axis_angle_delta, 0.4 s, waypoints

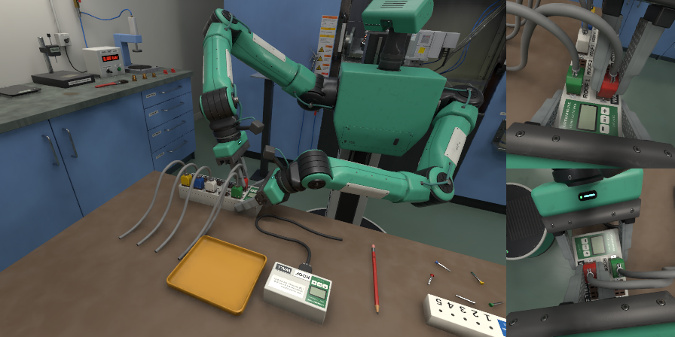R 554 -387 71, 4 31 -95, 100 -9 1, 17. L 569 -373 27, -7 -79 -60, -100 9 0, 78. Camera 1148 -217 460, -84 -20 -50, -25 97 3

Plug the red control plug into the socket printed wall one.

right position: 0.1 0.0 -0.7; rotation: 0.36 0.93 -0.09 0.4; gripper: 0.0
left position: 0.0 -0.1 -1.2; rotation: 0.79 0.56 0.26 0.4; gripper: 6.8
